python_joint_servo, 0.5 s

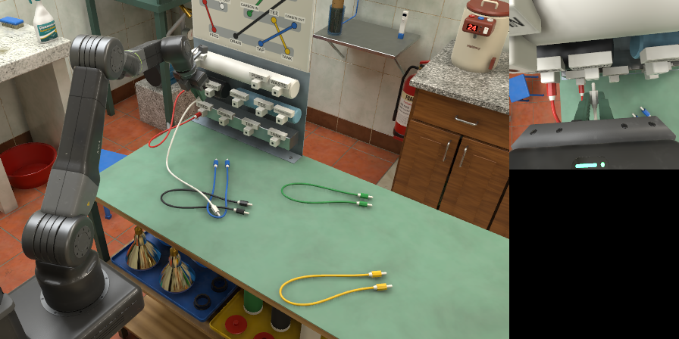R joints -24 51 51 -11 55 28, 772 207 177, 42 1 -91, 1 -100 0, 15. Torso joints 424. Base. Camera -306 -812 979, 65 47 -60, 60 -80 2
arm.servo_j([-0.419, 0.890, 0.894, -0.200, 0.966, 0.486])
arm.gripper.move(0.015)
torso.move(0.424)
base.move(0.000, 0.000, 0.000)

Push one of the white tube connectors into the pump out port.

arm.servo_j([-0.408, 0.931, 0.819, -0.194, 0.991, 0.468])
arm.gripper.move(0.000)
